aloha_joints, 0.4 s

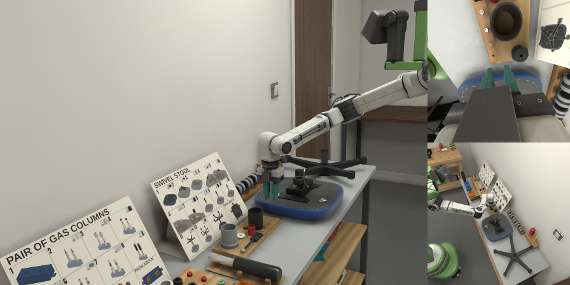R joints 28 67 -104 85 67 -76 -26, 877 111 117, 0 -1 -100, 100 -1 0, 25. Torso joints 551. Base. Camera 266 1416 729, 54 -81 -25, -84 -54 -6
[0.483, 1.164, -1.808, 1.485, 1.169, -1.324, -0.458, 0.26, 0.551, 0.000, 0.000, 0.000]

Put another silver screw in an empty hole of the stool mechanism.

[0.390, 1.083, -1.841, 1.384, 1.112, -1.249, -0.423, 0.26, 0.552, 0.000, 0.000, 0.000]
